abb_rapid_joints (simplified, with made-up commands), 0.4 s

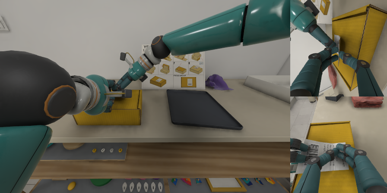R joints 86 23 -78 51 128 -48 25, 572 117 895, 0 74 -68, 100 0 0, 0, tips 0 -7 144, 12 2 146, -12 1 145. L joints 12 -5 -20 125 -25 -71 16, 490 112 909, 88 1 -48, -48 2 -88, 0, tips 0 7 145, 12 -7 147, -12 -7 146. Torso joints 478. Base. Head 0 28. Camera 198 0 1060, 88 0 -47, 0 -100 0
T_ROB_R: MoveAbsJ [85.8,22.6,-77.9,51.3,127.7,-48.3,25.1], v10, fine, tool0;
T_ROB_R: g_MoveTo 0.0;
T_ROB_R: Set_thumb [0.0,-6.5,143.7];
T_ROB_R: Set_index [11.5,2.3,145.8];
T_ROB_R: Set_middle [-11.5,1.4,144.6];
T_ROB_L: MoveAbsJ [12.4,-4.6,-20.2,125.4,-24.6,-70.7,16.2], v10, fine, tool0;
T_ROB_L: g_MoveTo 0.0;
T_ROB_L: Set_thumb [0.0,7.4,144.7];
T_ROB_L: Set_index [11.5,-7.4,146.7];
T_ROB_L: Set_middle [-11.5,-6.8,146.1];
Set_torso [477.9];
Set_base [0.0,0.0,0.0];
Set_head [-0.1,27.9];

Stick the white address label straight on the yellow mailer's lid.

T_ROB_R: MoveAbsJ [85.2,22.2,-78.3,51.1,127.2,-48.3,24.9], v40, fine, tool0;
T_ROB_R: g_MoveTo 0.2;
T_ROB_R: Set_thumb [0.0,-6.4,144.8];
T_ROB_R: Set_index [11.5,2.9,146.1];
T_ROB_R: Set_middle [-11.5,1.7,146.2];
T_ROB_L: MoveAbsJ [13.3,-4.8,-20.0,126.0,-24.5,-71.7,15.7], v10, fine, tool0;
T_ROB_L: g_MoveTo 15.1;
T_ROB_L: Set_thumb [0.0,18.1,144.7];
T_ROB_L: Set_index [11.5,-15.2,146.5];
T_ROB_L: Set_middle [-11.5,-14.6,145.8];
Set_torso [476.7];
Set_base [-0.1,0.0,0.0];
